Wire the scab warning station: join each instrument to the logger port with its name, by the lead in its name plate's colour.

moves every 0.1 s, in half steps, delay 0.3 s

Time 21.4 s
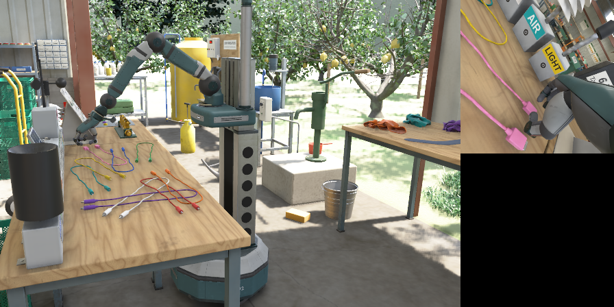C515 R329618717487598516421500439015t517526607i518568608m506544574e410498751

hold
hold
Rt500505500i500495500
hold
R502504501i500495500
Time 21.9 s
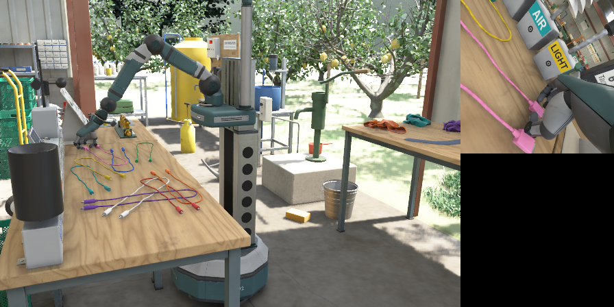C515 R329621717488598516421500439015t517526607i518568608m506544574e408501750

Rt501502500i501494500
hold
Rt500502500
R499500497t500499499i500499498
Rt500502498i500497497m500500497
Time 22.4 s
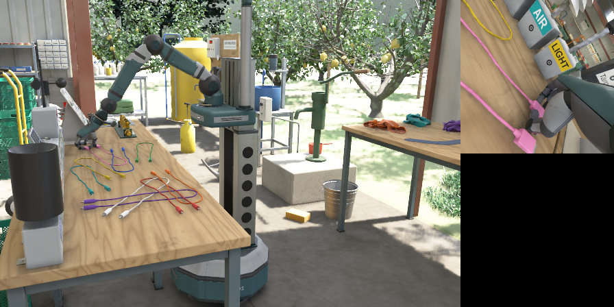C515 R329622717487598516421500439007t517531607i518562608m506543574e408501750

R500500500502498501500t501504497i501495497
R500498500507490504500i501496498m500500497
R500498500512480510500t500504498i501494498m500500497
R501498498515476514500m500500497
R501500498515474517500m500500497
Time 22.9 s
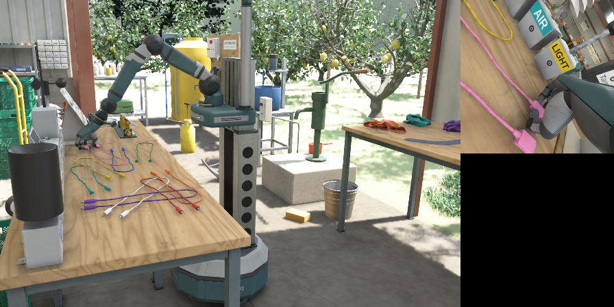C515 R329622717487598517421500438006t518531606i518561607m506544572e408501750

R501500498517474518500m500500497
R500500500517474518500
R500500500516476520500m500500497
R503500499515476521500
R503500499514478523500m500500497
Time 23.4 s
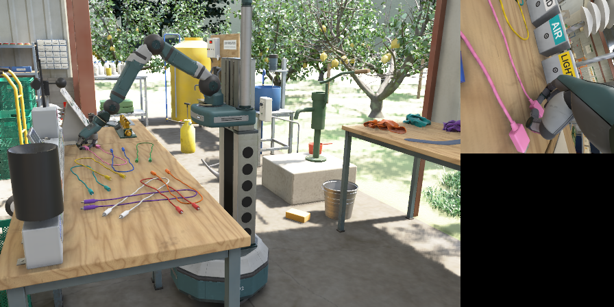C515 R329621717469592525437500422005t518532606i518561608m506544567e408501749

R503502499515478524500
R502502501514480526500
R502504501514480526500t499503498m500501499
R500504500511482526500
R500506500510486525500
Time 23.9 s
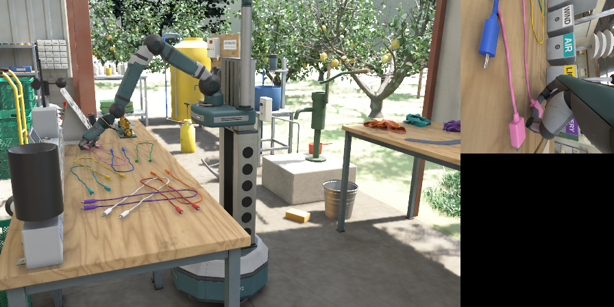C515 R328621717447580528454500411005t518532606i518561608m506544563e409501748

R500504500506492516500
R502502501503496507500
hold
hold
hold
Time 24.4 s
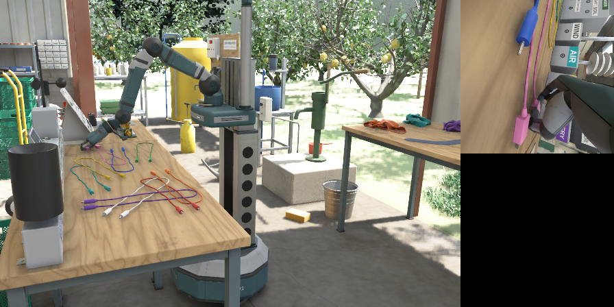C515 R328621717430566526465500406006t518532606i518561608m506545563e407504747

hold
R498484499t500504498i501492496
R498468499t500508496i502488494m500500501
R502448501t501511495i503486493
R509440504t501512494i503485492
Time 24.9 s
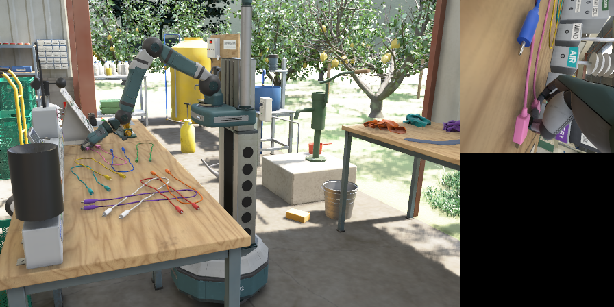C515 R328621717429566526465500406006t518532606i518561608m506545563e407504747

R522444510m500500499
R532458514
R524476511
hold
hold
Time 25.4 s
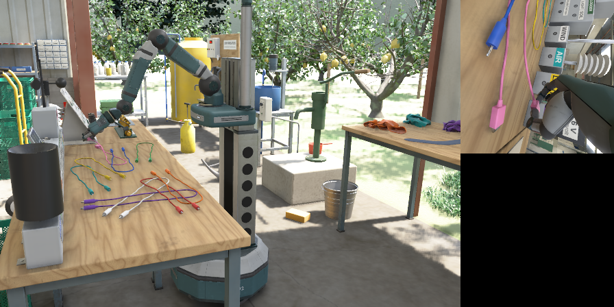C515 R331608718429566526465500406005t518532606i520560609m506545563e413495749

hold
hold
B501500499
B507500499
B516500500
B521500500
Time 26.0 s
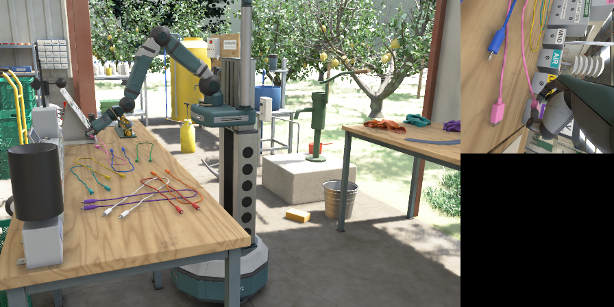C515 R333606719429566526465500406005t518532606i520560609m506545562e416492751

B515500500
hold
hold
hold
hold
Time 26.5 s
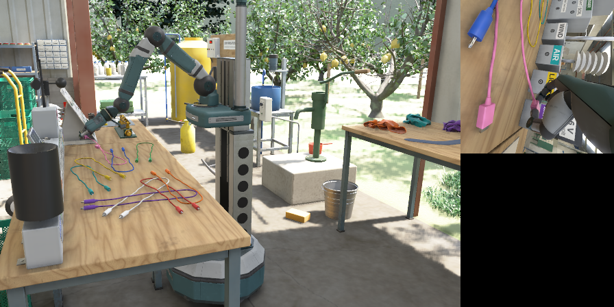C515 R326607716430566526465500406005t518532606i520560609m506545562e410492748

hold
hold
hold
hold
R517492470500494500500
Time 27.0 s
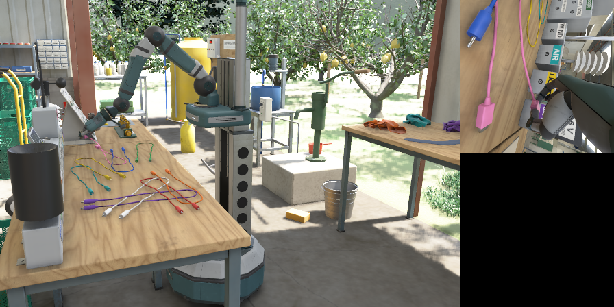C515 R327607716429566526465500406005t518532606i520560609m506545562e410492748

R536486437498486499500
R549480413499482497500
R551480407499480497500
R549482403499480497500
R546486396499480497500
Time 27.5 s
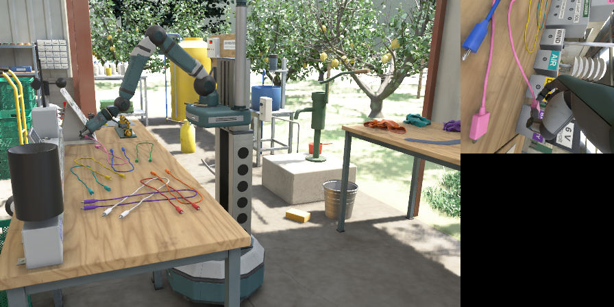C515 R330605710428566523469500405005t518532606i520560609m506545562e412491746

R539488392499480497500
R535488391499480497500
R535490391499482497500
R536490390499482497500
R536492390501482498500
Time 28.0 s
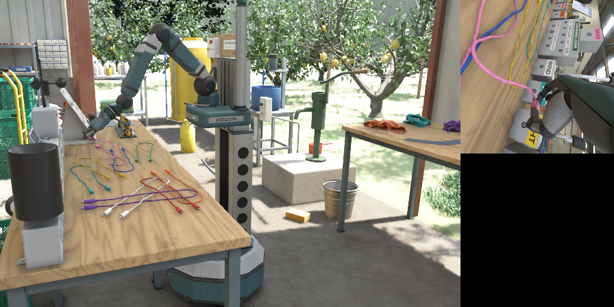C515 R341601685427567511486500401005t518532606i520560609m506545562e419489738

R536490393500482500500
R540490395498484499500
R544490395499484497500
R545490394499484497500
R547492395501484498500
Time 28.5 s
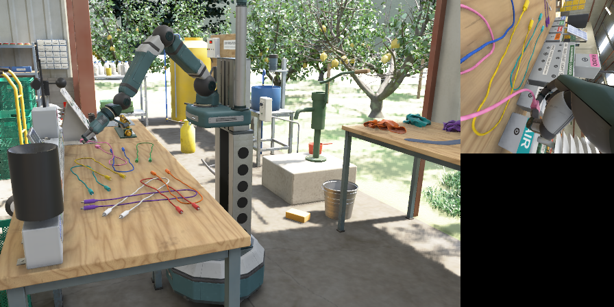C515 R349599658427569500502501400005t518532606i520560609m506545562e423492728

R544492395498484499500t502512494
R543492394498486499500
R541494393499486497500
R539496392501486498500
R536498390501488498500
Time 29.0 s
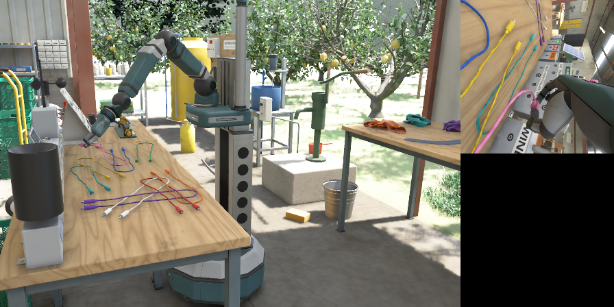C515 R360596631429570490515501401005t518532607i520560609m506545562e428498718

R531498389498488499500
R529500390498490499500
R525504395498490499500
R505522415
R484544440500498500500
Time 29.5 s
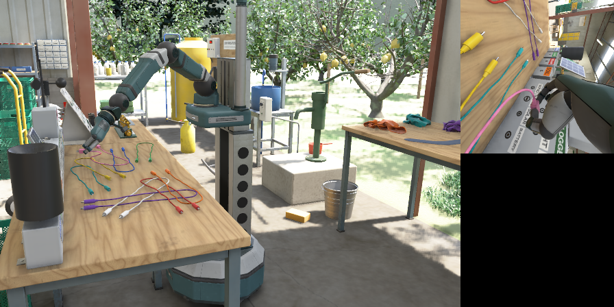C515 R368596603432571483526501403005t518532607i520560609m506545562e430511707

R479562477
R485568505499502502500
R494558517497502501500
R495548516
R497528508
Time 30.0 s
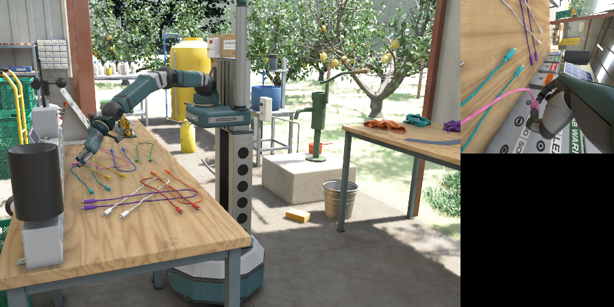C515 R369603585433572481530502405005t518532607i520560609m506545562e430537698

hold
hold
hold
hold
hold
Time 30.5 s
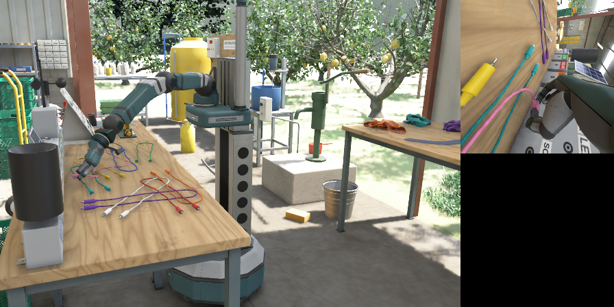C515 R368613588433572481529501404005t518532607i520560609m506545562e429540698

hold
R494498498
R489498498499502502500
R485498497497502501500
R486498496
R488498497497502501500
R489498495
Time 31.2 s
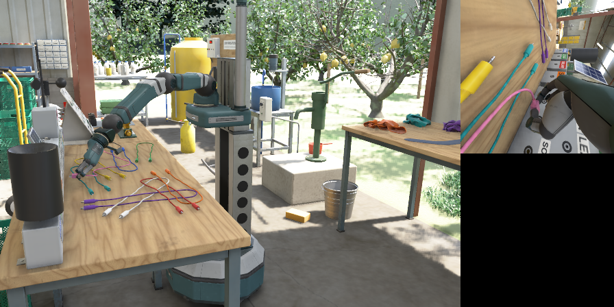C515 R367613587433571481528501404005t518532607i520560609m506545562e428542698

R491498496499500502500
R492500497499500502500
R492500497
R492500497
R492500497
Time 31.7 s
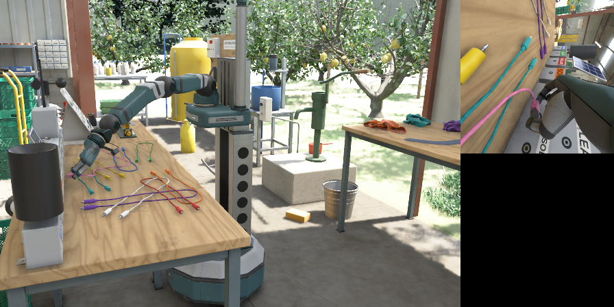C515 R364613586432571480527500404005t518532607i520560609m506545562e427546698

R494500498499500502500
R496498499497496508500
R498498503495494516500
R498498503492492519500
R499498504492492519500
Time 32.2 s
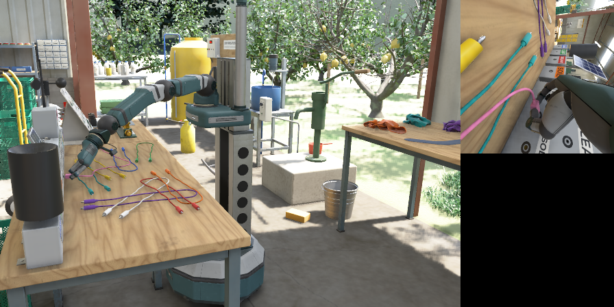C515 R362613585431570480527499404005t519532607i520560609m506545562e427550698

R499498504493492522500
R499498504494492520500
R498496503496496514500
hold
R499498502
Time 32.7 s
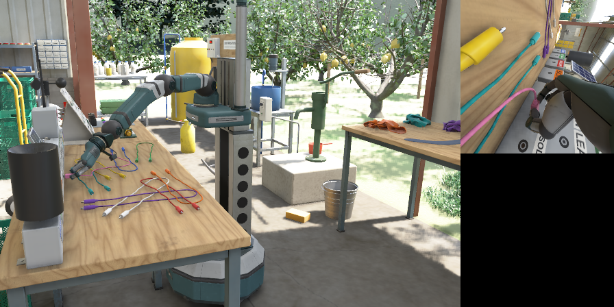C515 R362612586423557472533499406005t519532607i520560609m506545562e427543698

R499500502500500500500
hold
hold
Rt502516492i502483489m500500501
Rt503525485i504476482
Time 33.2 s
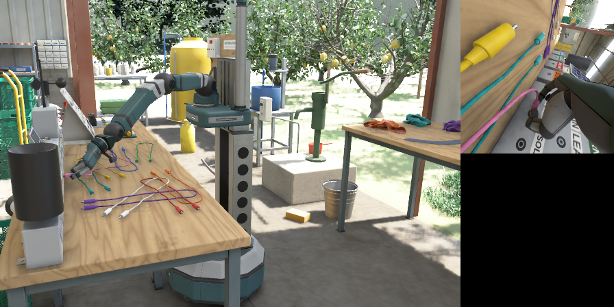C515 R361612586420552469536499407005t519532607i520560609m506545562e427542698

Rt504529480i506472477
R497498501t504530478i507472476
hold
Rm500500499
hold
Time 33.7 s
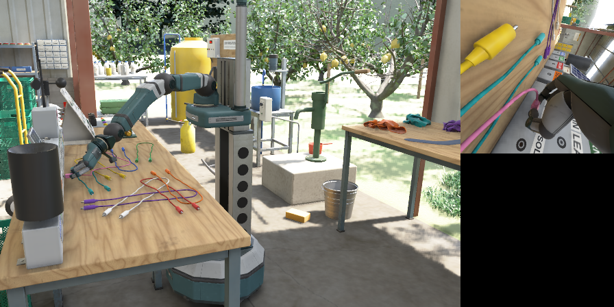C515 R362612586420552469536499407005t520532607i518560608m506545563e427542698

hold
R496498499509498501500
R494498498517496499500
R491498499514498500500
R491500499
R489500498
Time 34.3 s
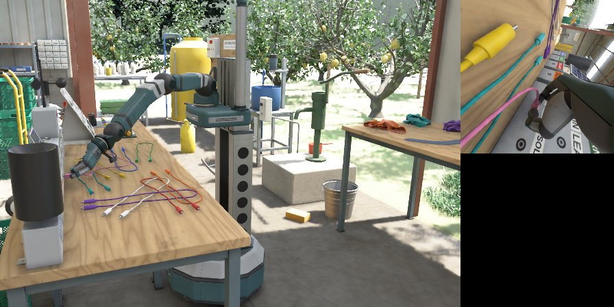C515 R361612586421553470536501407005t520532607i518560608m506545562e427543698

R488500500
R489500498
Rt501529479
hold
hold
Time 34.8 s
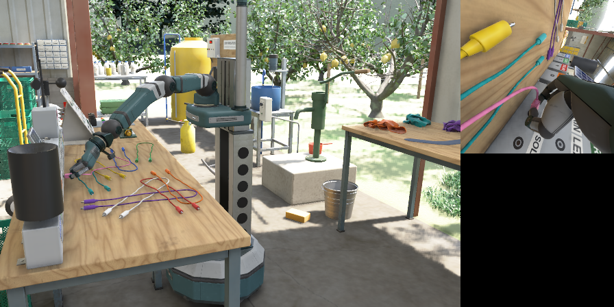C515 R361612585421555472537507408005t521532607i518560608m506545562e427545698

R488500500
hold
R486502500
R484502499
R484500499
R482500498
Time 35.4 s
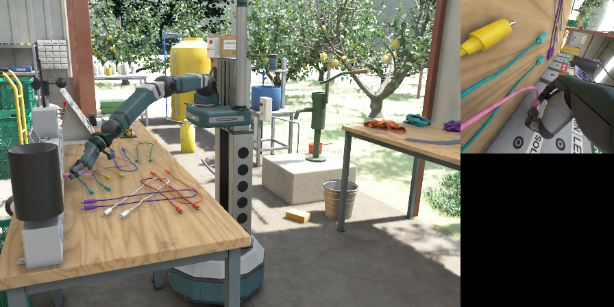C515 R361612585421554472537507408005t521533607i518561608m506545562e427545698

hold
Rt501529479i507471478
hold
hold
hold
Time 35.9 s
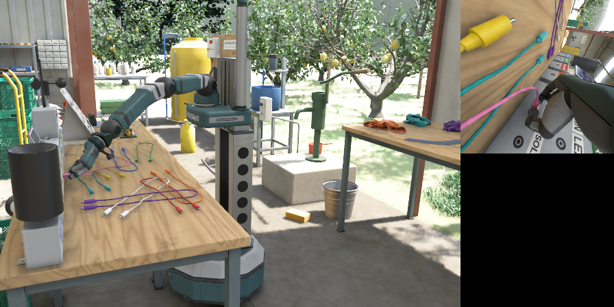C515 R360612585421554472537507407005t521533607i518561608m506545562e427547698

R494500501t500521487i504479487
R499500502500500500500t500505498i501494498
R499500502t500498500i500501500
R499500502t500496501i499504500
R499498502t500494501i499507500m500500501
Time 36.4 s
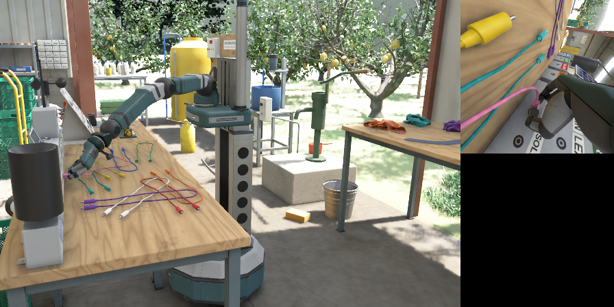C515 R360612585421554472537507407005t520533607i518561608m506545562e427547698

R506496502t498494500i499506499m500499506
R524486506500498500500t498498499m500499508
R537474517501498498500t498500499i500501500m500499507
R525468550500504493500i500499500m500500506
R503474583499512487500
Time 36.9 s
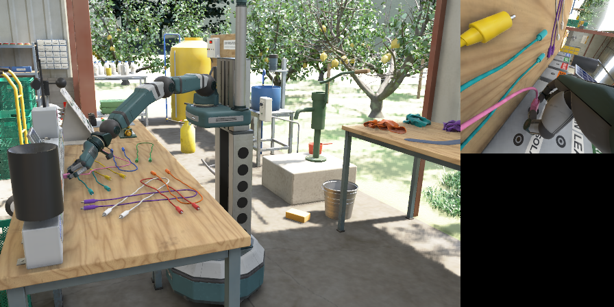C515 R360611585421554472537507407014t520527607i517567608m506544564e427545698

R482482608499518483500t499500500
R475490615500520481500t499499500i500501500m500500501
R471494615500522481500m500500501
R469496614500524481500
R468496615500524481500
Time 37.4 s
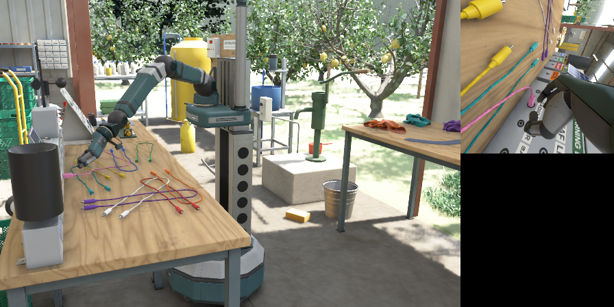C515 R364606600423560476532504405014t518527607i517567608m506543573e428521703

R465498616500526481500
R464500615498526482500
R462502614498528482500
R463502616498528482500
R464502615498530482500
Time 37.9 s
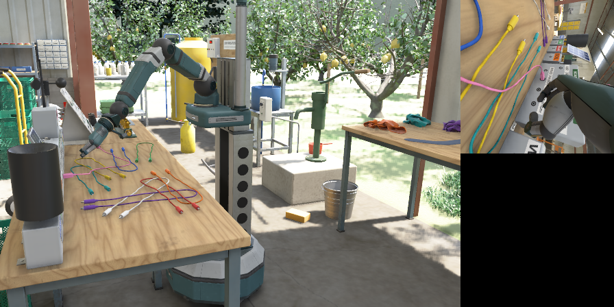C515 R358605629430571490513499401015t517526607i517568608m506543574e425505715

R464502615496530483500
R466504614496530483500
R470504616496532483500
R476504618495532482500
R480504618495534482500
